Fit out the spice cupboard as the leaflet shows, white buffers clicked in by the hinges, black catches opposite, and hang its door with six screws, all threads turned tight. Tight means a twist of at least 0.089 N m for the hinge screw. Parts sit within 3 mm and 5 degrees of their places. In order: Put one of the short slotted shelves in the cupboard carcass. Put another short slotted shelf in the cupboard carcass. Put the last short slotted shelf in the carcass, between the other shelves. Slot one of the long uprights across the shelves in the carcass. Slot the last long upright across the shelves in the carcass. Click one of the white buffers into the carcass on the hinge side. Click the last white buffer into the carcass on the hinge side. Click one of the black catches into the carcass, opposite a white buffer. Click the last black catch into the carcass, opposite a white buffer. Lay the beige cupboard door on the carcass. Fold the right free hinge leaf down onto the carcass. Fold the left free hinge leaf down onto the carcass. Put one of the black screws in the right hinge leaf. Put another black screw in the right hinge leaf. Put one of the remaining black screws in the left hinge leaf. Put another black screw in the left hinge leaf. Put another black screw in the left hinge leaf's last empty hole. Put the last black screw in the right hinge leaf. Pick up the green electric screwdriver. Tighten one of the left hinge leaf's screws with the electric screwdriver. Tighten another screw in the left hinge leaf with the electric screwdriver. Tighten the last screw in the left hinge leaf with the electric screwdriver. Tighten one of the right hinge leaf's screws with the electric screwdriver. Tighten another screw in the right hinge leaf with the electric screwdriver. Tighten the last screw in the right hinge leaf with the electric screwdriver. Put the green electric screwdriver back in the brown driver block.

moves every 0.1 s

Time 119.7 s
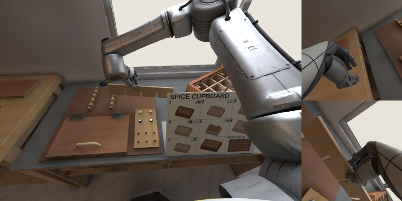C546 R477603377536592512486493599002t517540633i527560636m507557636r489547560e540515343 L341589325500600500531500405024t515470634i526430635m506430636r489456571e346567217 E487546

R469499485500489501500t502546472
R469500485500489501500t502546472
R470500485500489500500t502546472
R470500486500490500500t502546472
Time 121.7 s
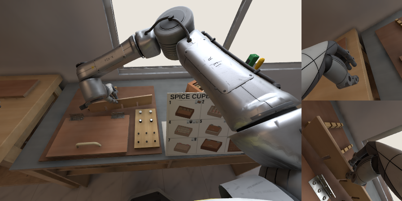C546 R450620366534592519463495593002t517540633i526560635m507557636r489547560e517527340 L341589325500600500531500405024t515470634i526430635m506430636r489456571e346567217 E487546

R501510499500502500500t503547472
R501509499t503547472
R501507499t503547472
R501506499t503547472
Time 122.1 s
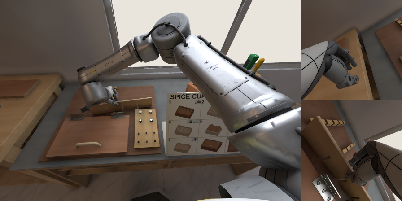C546 R450624366534592519464495593002t517540633i526560635m507557636r489547560e516530340 L341589325500600500531500405024t515470634i526430635m506430636r489456571e346567217 E487546

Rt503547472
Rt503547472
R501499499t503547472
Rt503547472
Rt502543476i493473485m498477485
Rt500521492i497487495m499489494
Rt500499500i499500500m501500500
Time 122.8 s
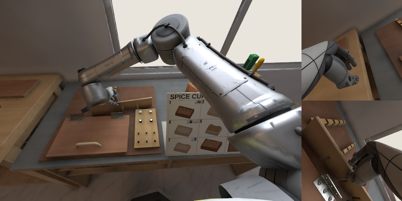C546 R450624366534592519464495593003t517539634i526560635m507557636r489547560e516531340 L341589325500600500531500405024t515470634i526430635m506430636r489456571e346567217 E487546

Ri500501500m500501500
hold
Rt500501499i500501499m499501499
Rt500499499i500502499m500501499
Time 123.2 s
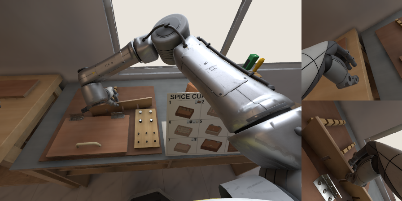C546 R450624366534592519464495593008t516537634i526562635m507559636r489547560e516531340 L341589325500600500531500405024t515470634i526430635m506430636r489456571e346567217 E487546

Rt499496500i499506500m500506500r500499502
Rt499496500m500509499r500497506
Rt500498501i500503501m500506500r500497507
Rt500501501i500499500m500502500r500498507
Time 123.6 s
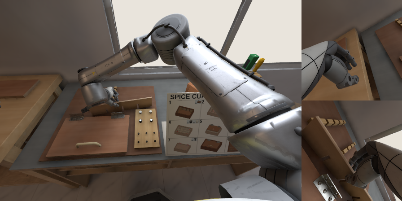C546 R450624366534592519464495593018t516533634i526567636m507567635r489544566e516531340 L341589325500600500531500405024t515470634i526430635m506430636r489456571e346567217 E487546

Ri500499500r500499505
Rr500500504
hold
hold
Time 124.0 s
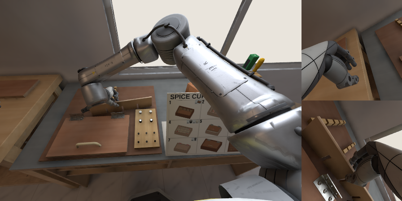C546 R450624366534592519464495593015t516535634i526566636m507566635r489544571e516531340 L341589325500600500531500405024t515470634i526430635m506430636r489456571e346567217 E487546

hold
hold
hold
hold
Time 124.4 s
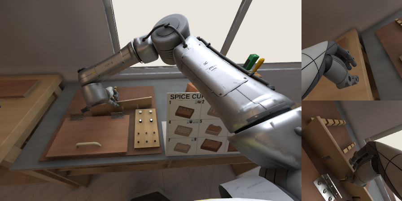C546 R450624366534592519464495593015t516535634i526566636m507566635r489544571e516531340 L341589325500600500531500405024t515470634i526430635m506430636r489456571e346567217 E487546

hold
hold
hold
hold
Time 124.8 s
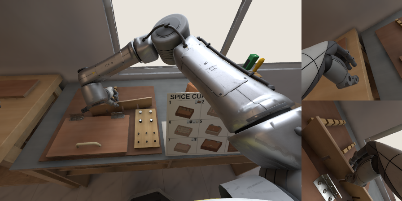C546 R450624366534592519464495593015t516535634i526566636m507566635r489544571e516531340 L341589325500600500531500405024t515470634i526430635m506430636r489456571e346567217 E487546

hold
Rt500499500m500501500
Rt499496500i500504500m500504500
Rt499493500i500507500m500507500
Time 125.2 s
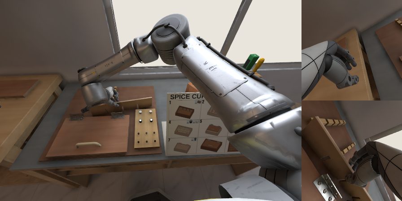C546 R450624366534592519464495593020t516533635i526568635m507569635r489544571e516531340 L341589325500600500531500405024t515470634i526430635m506430636r489456571e346567217 E487546

hold
hold
hold
hold
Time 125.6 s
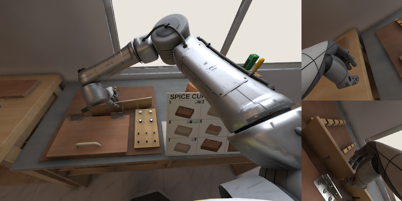C546 R450624366534592519464495593029t515528634i526573636m507573635r489544571e516531340 L341589325500600500531500405024t515470634i526430635m506430636r489456571e346567217 E487546

hold
hold
hold
hold
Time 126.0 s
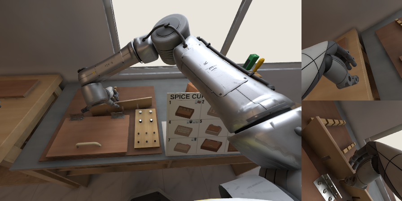C546 R450624366534592519464495593029t515528634i526573636m507573635r489544571e516531340 L341589325500600500531500405024t515470634i526430635m506430636r489456571e346567217 E487546

hold
hold
hold
hold
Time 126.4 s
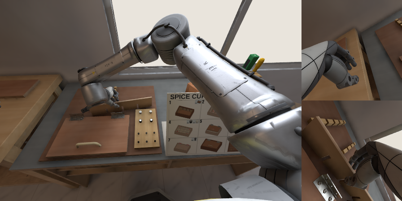C546 R450624366534592519464495593029t515528634i526573636m507573635r489544571e516531340 L341589325500600500531500405024t515470634i526430635m506430636r489456571e346567217 E487546

hold
hold
hold
hold
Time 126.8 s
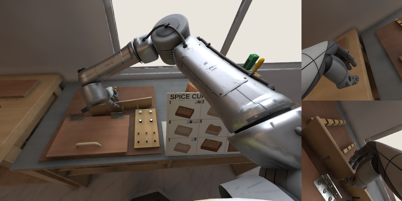C546 R450624366534592519464495593029t515528634i526573636m507573635r489544571e516531340 L341589325500600500531500405024t515470634i526430635m506430636r489456571e346567217 E487546

hold
R502486499t500498500i500502500m500502500
R503473499500501500500t499495500i500505500m500505500
R512464500500503501500t499494500i500506500m500506500
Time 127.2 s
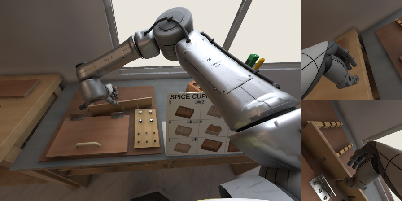C546 R450618366534592518464495593035t514525634i526577636m507577635r489544571e517527339 L341589325500600500531500405024t515470634i526430635m506430636r489456571e346567217 E487546

R524465502500506502500
R538473504500511503500
R549482506501514504500
R555490507501516505500
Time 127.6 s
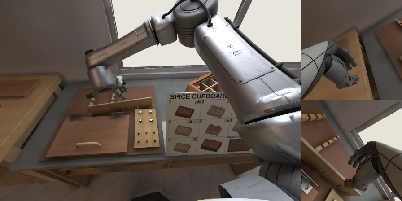C546 R466608368531594514479492598041t514522634i526580636m507580636r489544571e529518342 L341589325500600500531500405024t515470634i526430635m506430636r489456571e346567217 E487546

R558493506501517505500
R559496506500517504500
R559496506501517504500
R559496506501517505500
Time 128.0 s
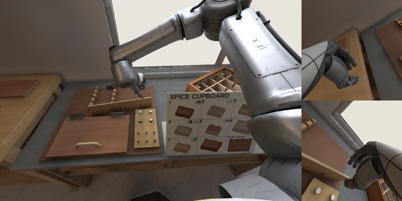C546 R489606370527596509504490599042t514522634i526580636m507580636r489544571e547514344 L341589325500600500531500405024t515470634i526430635m506430636r489456571e346567217 E487546

R560496506501517505500
R560497507500518505500
R559497506500518504500
R559496506501517504500
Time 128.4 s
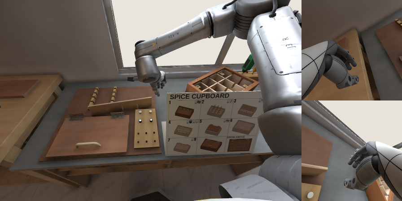C546 R513605373521598503529491595042t514522634i526580636m507580636r489544571e567513342 L341589325500600500531500405024t515470634i526430635m506430636r489456571e346567217 E487546

R559496505501516505500
R559496506501517505500e546497486
R560496506501517505500
R559496506501517505500
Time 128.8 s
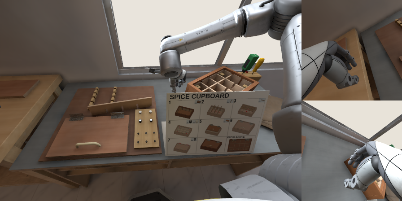C546 R537603376513599501551492586042t514522634i526580636m507580636r489544571e588512336 L341589325500600500531500405024t515470634i526430635m506430636r489456571e346568217 E487546

R558496505501517505500
R558496505501517504500
R557496505501516504500
R555499505501515505500
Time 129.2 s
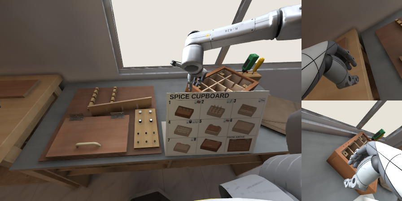C546 R560602378506600500570496571042t514522634i526580636m507580636r489544571e606513327 L341589325500600500531500405024t515470634i526430635m506430636r489456571e345568217 E487546

R552501505501515505500e530503478
R547506504500514504500
R540512503500511503500
R527518502501507502500
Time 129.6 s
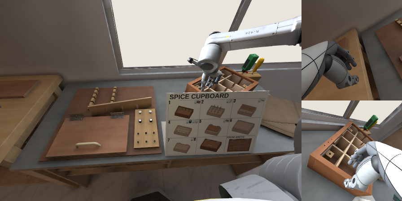C546 R577606380500600499582500558042t514522634i526580636m507580636r489544571e617516319 L341590325500600500531500405024t515470634i526430635m506430636r489456571e345568217 E487546

R513519501501504501500
R504513500
hold
hold
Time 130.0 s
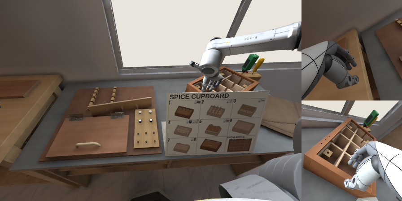C546 R579611380500600500583500556042t514522634i526580636m507580636r489544571e618518319 L341590325500600500531500405024t515470634i526430635m506430636r489456571e345568217 E487546

hold
R501508498
R502517498
R502521498
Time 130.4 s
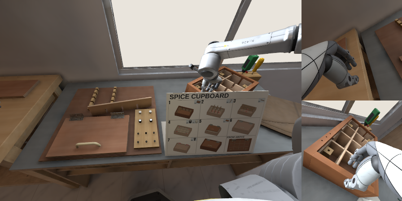C546 R579615380500600500583500556042t514522634i526580636m507580636r489544571e618520320 L341590325500600500531500405024t515470634i526430635m506430636r489456571e345568217 E487546

R501519499
R501518499
R500517499
R501511498
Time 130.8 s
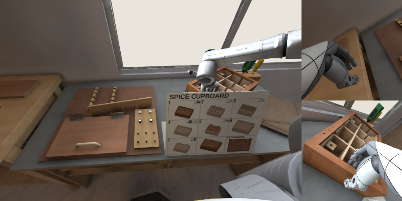C546 R579623380500600500583500556042t514522634i526580636m507580636r489544571e616523322 L341589325500600500531500405024t515470634i526430635m506430636r489456571e345568217 E487546

hold
R501499499
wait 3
Rt501506500i500496500m500496500
Rt501507500i500495500m500495500
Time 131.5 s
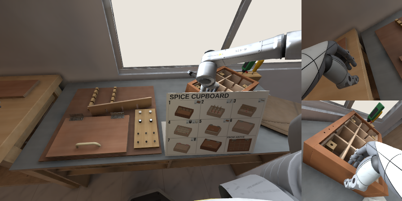C546 R580623380500600500583500556040t514523634i526579636m507579635r489544571e616524323 L341590325500600500531500405024t515470634i526430635m506430636r489456571e345568217 E487546

Rt501507500i500494500m500495500
Rt501505500i500494500m500495500
Rt501505500i500494500m500495500
Rt501504500i500494500m500495500
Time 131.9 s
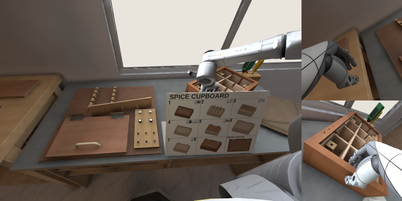C546 R580623380500600500583500556024t515531634i526571636m507572636r489544571e616524323 L341590325500600500531500405024t515470634i526430635m506430636r489456571e345568217 E487546

Rt501504500i500494500m500495500
Rt500500499i500499500m500494500
Rt501509497i499495498m500496498
R500500499t503525492i498487496m499490495r500500497
Rt505538483i497480492m499483491
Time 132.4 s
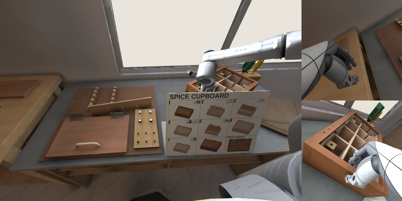C546 R579623380500600500583500556019t516533634i526568636m507568635r489544570e616524323 L341590325500600500531500405024t515470634i526430635m506430636r489456571e345568217 E487546

Rt505541481i497479492m499481491r500500497
R496499501501501500500t505540481i496478492r500500497
R488499504501504500500t505539481r500500497e485500513
R479499508500507500500t505539481i496478491m499480490r500500497
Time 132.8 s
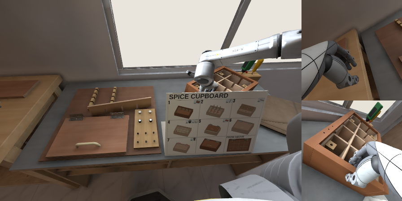C546 R577623381501600501585499553018t516536633i525569636m507570636r489544566e614524325 L341589326499600500531500405024t515470634i526430635m506430636r489456571e345568217 E487546

R472499510500508501500t504538482r500501497
R467499511500508501500t504537482i498476490r500501497
R468499509500508501500t504537482m498478489r500501497
R468499508500508501500t504536482r500501497
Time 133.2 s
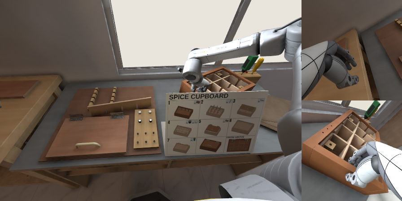C546 R567623385501600500591499542017t516536633i527569636m509571636r489545562e604525332 L341590325500600500531500405024t515470634i526430635m506430636r489456571e345568217 E487546

R469498508500507501500t504536483m497477489
R468498509500507501500t504536483r500501499
R468499509500507501500t504536483
R468499509500507501500t504536483
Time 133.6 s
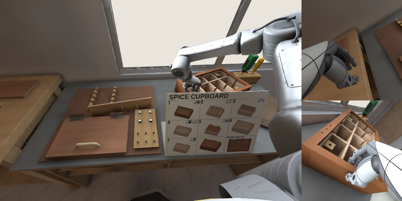C546 R557623389501600500595499532018t516536633i527569636m507571636r489546560e594528338 L341590325499600500531500405024t515470634i526430635m506430636r489456571e345568217 E487546

R468498508500507501500t504536483
R468499509500506501500t504536483
R469499509501506501500t504536483
R469498509501506502500t504536483
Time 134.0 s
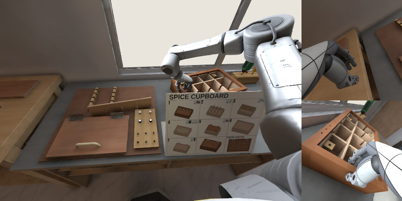C546 R547623392501600500597499523018t516536633i528569636m507571636r489546560e584531343 L341590325499600500531500405024t515470634i526430635m506430636r489456571e345568217 E487546

R468499508500506502500t504536483
R468499508500506501500t504536483
R469498508500506501500t504535483
R471499508500505501500t504535483
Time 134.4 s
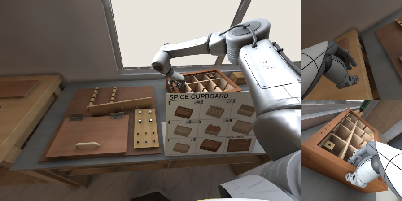C546 R537623396501600500599499515018t516537633i528569636m507571636r489546560e573534346 L341590325499600500531500405024t515470634i526430635m506430636r489456571e345568217 E487546

R473499507501504501500t504535483
R474499506501504501500t504535483
R475499506500504502500t504535483
R476498506500504502500t504535483
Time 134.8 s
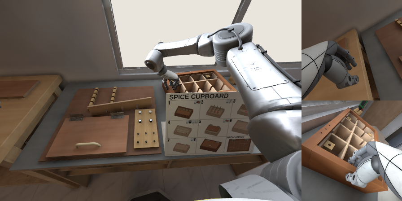C546 R529623399501600500600499510018t516537633i528569636m507571636r489546560e564537348 L341590325499600500531500405024t515470634i526430635m506430636r489456571e345568217 E487546

R477499506500503501500t504535483
R482499504501503501500t504535483m499476488
Rt504535483
R494499499t504535483
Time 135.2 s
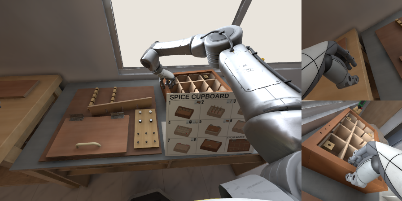C546 R524623401501600500600499507017t516536633i528569636m510571635r489546560e559539349 L341590325500600500531500405024t515470634i526430635m506430636r489456571e346568217 E487546

Rt504535483
Rt504535483i494476490
R499498499t502519493i496488496m497488495
R502498500t500501500i501500500m500500501
R503498500t500499500i501501500m500501500
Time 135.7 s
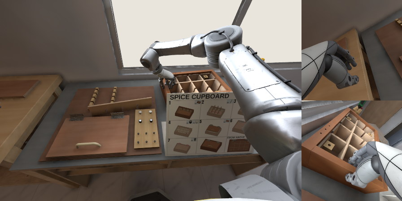C546 R524623401501600500600499507019t516535634i527569636m509571636r489546560e559539349 L341590325500600500531500405024t515470634i526430635m506430636r489456571e346568216 E487546

R503499500i501501500m501501500
Rt500501499i500501500m501501499
Ri500501500m500501500
Rt500497499i500505500m500505500
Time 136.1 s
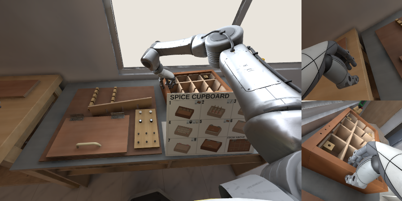C546 R524623401500600501600500507023t516532634i528571636m510572635r489546560e560539349 L341590325500600500531500405024t515470634i526430635m506430636r489456571e346568216 E487546

Rt499492500i499507500m499507500r500498505
Rt498489500i498507500m498507500r500499506
Rt499492501m498503500r500499507
Rt499497501m498500500r500499506
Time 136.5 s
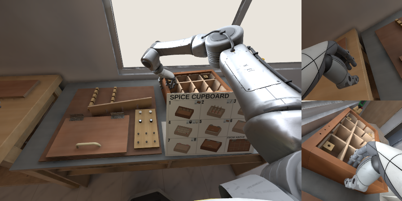C546 R525623401500600501600500506041t514522634i526578636m508580636r489545566e560539349 L341590325500600500531500405024t515470634i526430635m506430636r489456571e346568216 E487546

R501492499t501506501i499495500m499495500r500499505
R501480499t501506500m499494500
R498469497500497500500t500503500i500498500m500499500
R491465494500493500500t501509498i500495499m500496499r500500499
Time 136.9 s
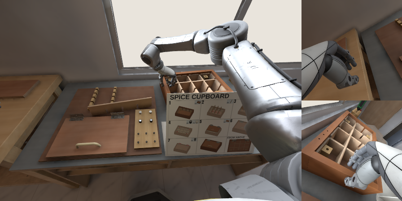C546 R524617401500600501600500508031t515527634i525574636m507575636r489544571e561535348 L341590325500600500531500405024t515470634i526430635m506430636r489456571e346568216 E487546

R484469491500489500500t500501500i500499500m500498500r500499500
R478479488501485499500i500499500
R474488486501482499500r500500501
R472493486501480499500e487488498
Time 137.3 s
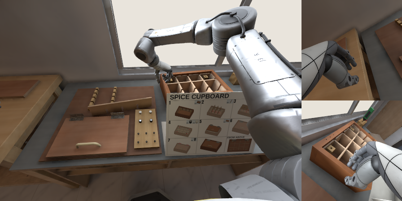C546 R515607397501600502596499528028t515529634i526573636m507573636r489543571e559527347 L341590325500600500531500405024t515470634i526430635m506430636r489456571e346568217 E487546

R472495486501480499500e486489498
R472495485501481499500
R472496485501481500500
R472497485501481500500
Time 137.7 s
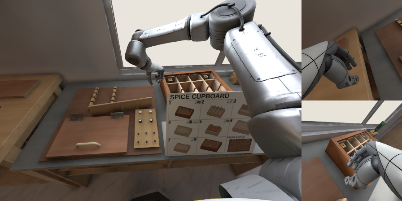C546 R503605391502600504584497553029t515528634i526573636m507573636r489543572e555522346 L341590325500600500531500405024t515470634i526430635m506430636r489456571e346568217 E487546

R473498486501481500500
R472498486501481500500
R472498485501481499500
R473498485501480499500
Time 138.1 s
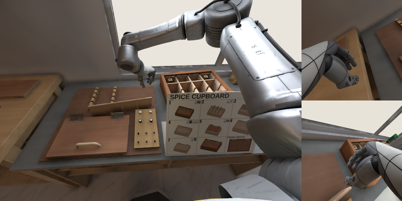C546 R491605386502600506567495574029t515528634i526573636m507573636r489543572e550520345 L341590325500600500531500405024t515470634i526430635m506430636r489456571e346568217 E487546

R473498485501480500500
R473497486501481500500
R472497486501481500500
R472498485501481500500
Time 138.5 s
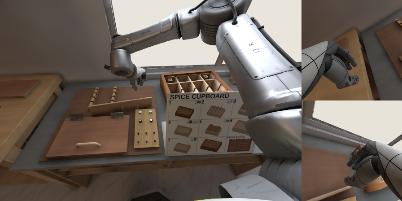C546 R479604380501600507543493590029t515528634i526573636m507573636r489543572e546518344 L341590325500600500531500405024t515470634i526430635m506430636r489456571e346568217 E487546

R473498485501481500500
R473498485501481499500
R473498486501481499500
R472499485501481500500
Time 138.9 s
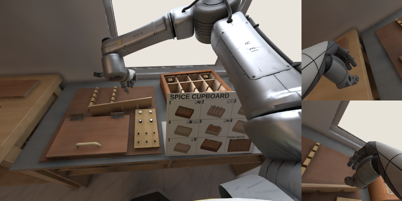C546 R467604374500600509517491598029t515528634i526573636m507573636r489543572e541516344 L341590325500600500531500405024t515470634i526430635m506430636r489456571e346568217 E487546

R473501486501481500500
R473503486501480500500
R474507486501481500500
R475511486501482500500
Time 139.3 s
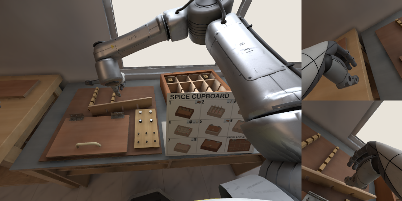C546 R456605369499600510489490599029t515528634i526573636m507573636r489543572e537517343 L341590325500600500531500405024t515470634i526430635m506430636r489456571e346568217 E487546

R480516489501486500500
R489520494500492500500
R497517497500497501500
R501509499
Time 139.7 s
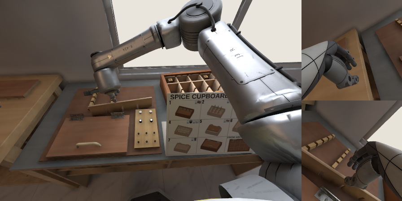C546 R450613366498599510476490596029t515528634i526573636m507573636r489543572e533522344 L341590325500600500531500405024t515470634i526430635m506430636r489456571e346567217 E487546

R502501499
hold
hold
R501506499
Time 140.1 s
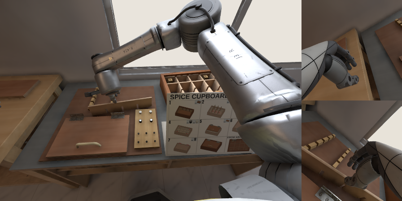C546 R450613366497599510476489596029t515528634i526573636m507573636r489543572e533522344 L341590325500600500531500405024t515470634i526430635m506430636r489456571e346567217 E487546

R502514499
R502520499
R502521499
R501520499
